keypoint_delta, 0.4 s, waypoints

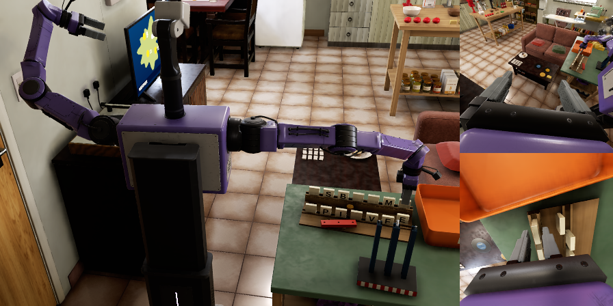R 637 1066 1392, 0 100 0, -29 0 -96, 27. L -518 496 1768, 86 43 26, 23 13 -96, 94. Base. Camera 1148, -2 52 86, 100 3 0

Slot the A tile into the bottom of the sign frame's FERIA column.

R500513501493500474509500525 L500500500 B500500500
